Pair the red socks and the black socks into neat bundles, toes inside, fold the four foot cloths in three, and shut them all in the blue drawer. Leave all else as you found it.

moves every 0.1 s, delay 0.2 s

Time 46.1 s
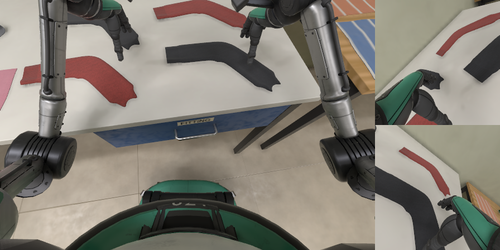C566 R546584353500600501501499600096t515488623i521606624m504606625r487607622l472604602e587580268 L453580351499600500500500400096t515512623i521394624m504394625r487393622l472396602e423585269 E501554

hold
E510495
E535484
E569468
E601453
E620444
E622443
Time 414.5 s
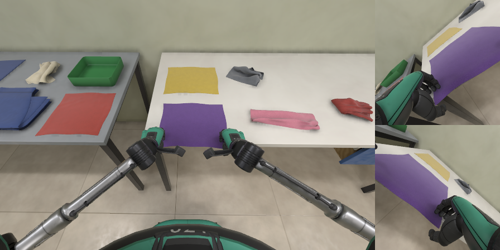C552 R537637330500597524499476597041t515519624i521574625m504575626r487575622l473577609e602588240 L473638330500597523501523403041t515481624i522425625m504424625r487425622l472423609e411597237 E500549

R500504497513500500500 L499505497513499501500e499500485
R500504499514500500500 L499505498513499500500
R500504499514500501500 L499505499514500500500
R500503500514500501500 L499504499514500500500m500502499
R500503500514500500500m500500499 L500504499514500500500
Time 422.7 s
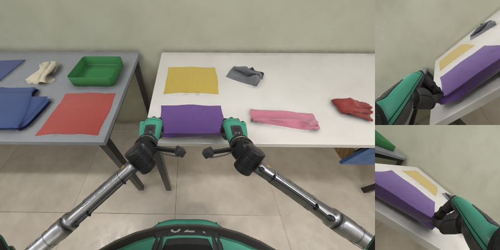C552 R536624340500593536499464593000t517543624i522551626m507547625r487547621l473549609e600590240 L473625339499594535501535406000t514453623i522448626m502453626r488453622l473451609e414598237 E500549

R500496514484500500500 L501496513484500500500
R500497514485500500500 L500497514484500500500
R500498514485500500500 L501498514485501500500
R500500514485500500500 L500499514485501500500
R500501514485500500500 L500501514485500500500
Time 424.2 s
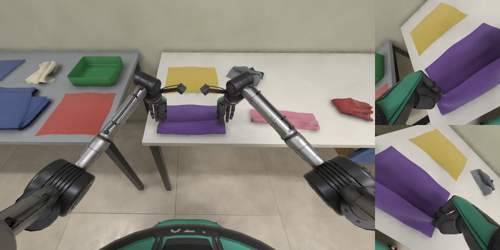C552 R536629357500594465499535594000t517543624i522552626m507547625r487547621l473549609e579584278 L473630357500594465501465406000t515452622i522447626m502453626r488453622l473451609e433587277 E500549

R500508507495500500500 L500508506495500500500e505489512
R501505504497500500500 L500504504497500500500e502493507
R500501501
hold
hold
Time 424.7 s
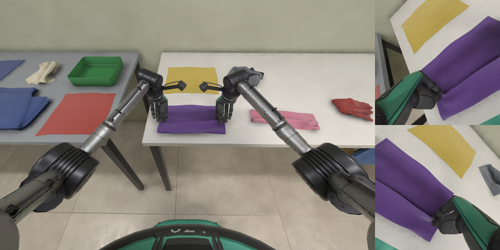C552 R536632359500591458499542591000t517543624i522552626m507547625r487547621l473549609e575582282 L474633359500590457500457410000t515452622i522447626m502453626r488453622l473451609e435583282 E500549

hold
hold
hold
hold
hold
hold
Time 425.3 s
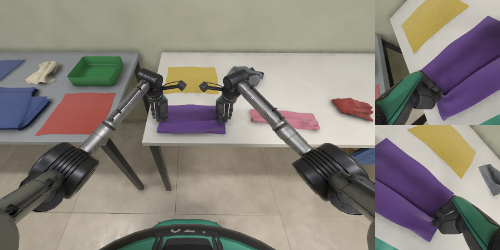C552 R536632360500591458499542591000t517543624i522552626m507547625r487547621l473549609e575582282 L473633359500591458500458409000t514452622i522447626m502453626r488453622l473451609e435583282 E500549

hold
hold
hold
hold
hold
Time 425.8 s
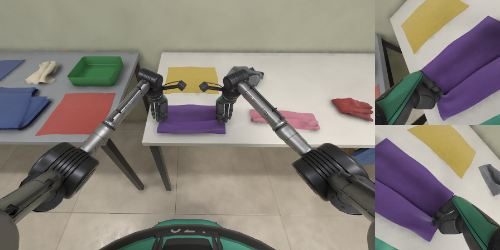C552 R536632360500591458499542591000t517543624i522552626m507547625r487547621l473549609e575582282 L473633359500591458500458409000t514452622i522447626m502453626r488453622l473451609e435583282 E500549

hold
hold
hold
hold
hold
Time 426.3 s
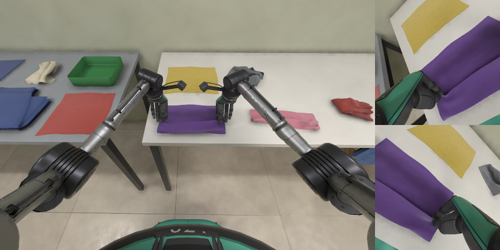C552 R536632360500591458499542591000t517543624i522552626m507547625r487547621l473549609e575582282 L473633359500591458500458409000t515451622i522447626m502453626r488453622l473451609e435583282 E500549

hold
hold
hold
hold
hold
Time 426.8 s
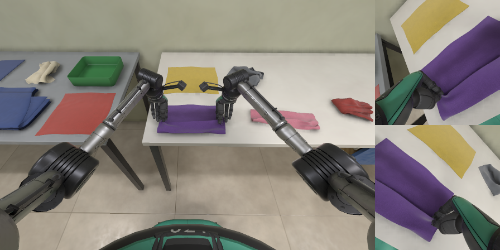C552 R536632360500591458499542591000t517543624i522552626m507547625r487547621l473549609e575582282 L473633359500591458500458409000t515451622i522447626m502453626r488453622l473451609e435583282 E500549

hold
hold
hold
hold
hold
hold
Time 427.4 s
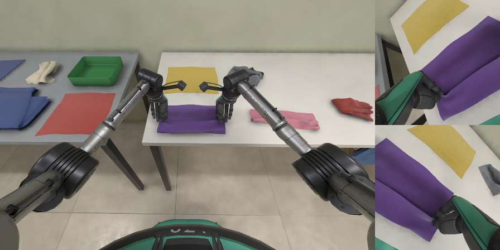C552 R536632360500591458499542591000t517543624i522552626m507547625r487547621l473549609e575582282 L473633359500591458500458409000t515451622i522447626m502453626r488453622l473451609e435583282 E500549

hold
hold
Ri496476488
R500499501t502530483i497482491m498495496r500504501l499504501 L500500501t504478487i497520491m502506496r499496500l498496500
Rt499506495i499501499m498509500r499512501l497513502 L500500502t502500498i499500499m501492500r498486501l497487501
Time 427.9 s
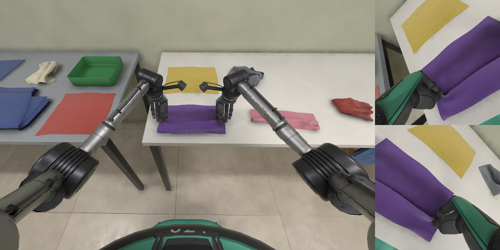C552 R536632360500591458499542591000t517543624i522552626m507547625r487547621l473549609e575582282 L473633359500591458500458409000t515451622i522447626m502453626r488453622l473451609e435583282 E500549

R500500501t498482500i500518500m499522501r499521501l499524501 L500499502t500524502i500484499m501478500r498478500l499475501
R500500501t498474501i499521500m499527502r500524501l501522499 L500499502t501528503i499480499m501476500r500478500l500480500
Rt498472502i499519499m499522501r501515499l502513498 L500499502t500532503i498480498m502481499r501487499
R500500501t500488500i499508499m499509500r501507499l501506499 L500500502t500514501i499491500m501491500r501493499l501494499
R500500501m500502500 Lt500504500i500498500l501496499
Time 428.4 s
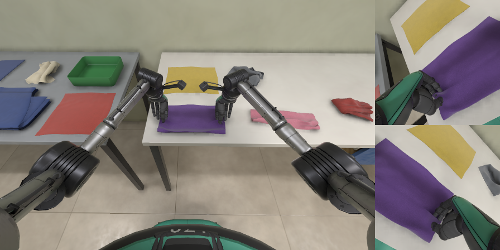C552 R536632360500591458499542591037t515521624i521573626m504573625r487573622l472575610e574581282 L473633360500591458500458409035t515478624i521427625m504429625r487428622l471427610e435582283 E500549

Rt500501500m500499500 Lt500498500
L500499500
hold
Rt500501500
L500500501
R500498504 L500498504
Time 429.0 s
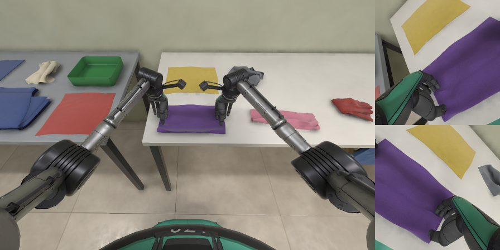C552 R536632361500591458499542591041t515519624i521575625m504575625r488575622l472577609e574581282 L473633361500591458500458409041t515481624i521425625m504425625r487425621l472423609e435582283 E500549

R500496508 L500496508
R500494510501500500500 L500494509501500500500
R500492509502500500500 L500492508502500500500
R500491505504500500500 L500491505505500500500
R500490502507500500500 L500489503507500500500
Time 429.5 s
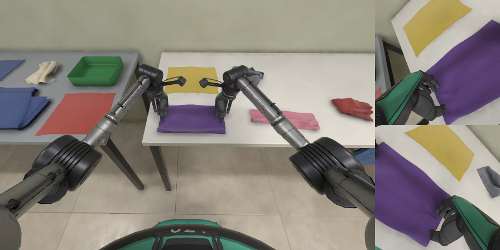C552 R536630364500591459499541591041t515519624i521575625m504575625r488575622l472577609e573579285 L473631364500591459500459409041t515481624i521425625m504425625r487425621l472423609e437580285 E500549

R500490500508500500500 L499490500508500500500
R499490499507500500500 L499490499507500500500
R500491500506500500500 L499491500506499500500
R500493500504500500500 L500493500504500500500
R500496499502500500500e506499499 L500496499502500500500
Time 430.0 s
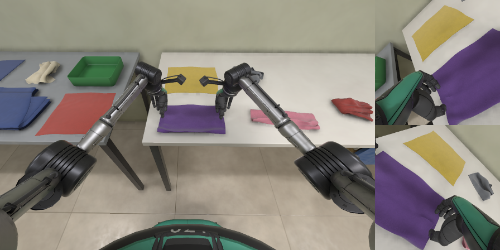C552 R536625365501596471499529596041t515519624i521575625m504575625r488575622l472577609e577581282 L473626365500596470501470404041t515481624i521425625m504425625r487425621l472423609e433582283 E500549

hold
hold
hold
hold
R500500495501500500500 L500500496501500500500
R500500489502500500500 L500500490503500500500
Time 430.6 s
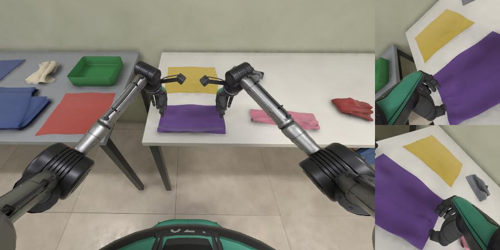C552 R536624365501596472499528596041t515519624i521575625m504575625r488575622l472577609e578581281 L473625365500596472501472404041t515481624i521425625m504425625r487425621l472423609e432583282 E500549

R500501484503500500500 L500502485503500500500
R500502481504500500500 L500502483504500500500
R500504480505500500500 L500504482504500500500
R500505481505500500500 L500506482504500500500
R500506482504500501500 L500508483505500500500
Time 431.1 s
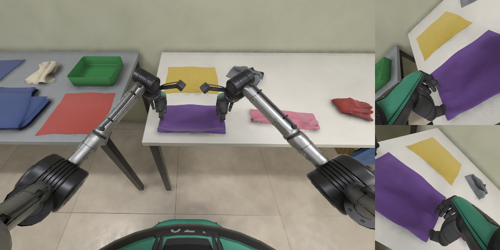C552 R536625357501598479499521598041t515519624i521575625m504575625r488575622l472577609e584585274 L473626358500598479501479402041t515481624i521425625m504425625r487425621l472423609e427588275 E500549

R500508484504500500500 L500508485505500500500
R500509486504500500500 L499510487504500500500
R499510489504500500500 L500511490503500500500
R500512492503500500500 L500512492503500500500
R500514493502500500500 L500512494
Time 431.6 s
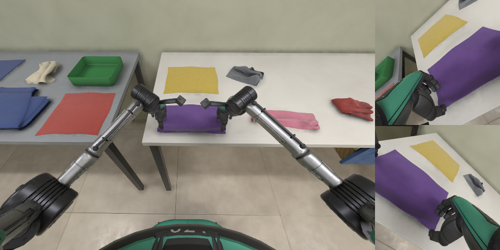C552 R536629350500599487499513599041t515519624i521575625m504575625r488575622l472577609e589588265 L473631351500599486501486401041t515481624i521425625m504425625r487425621l472423609e423592266 E500549

R500512495 L500513495502500500500
R500510497501500500500 L500511497
R500506499
hold
R500501499500500500500
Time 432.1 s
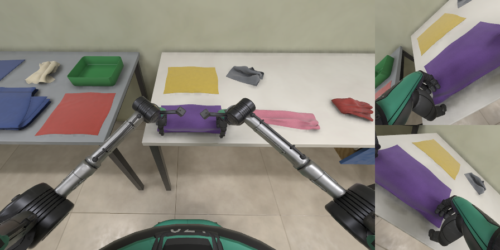C552 R536635348500599490499510599041t515519624i521575625m504575625r488575622l472577609e590590262 L473636349500599490501490401040t515481624i521425625m504425625r487425621l472423609e422594263 E500549

Li500501500
Ri500499500 L500501499m500501500
R500501497 L500501496
R500501493 L499501492
R501501490 L499501489
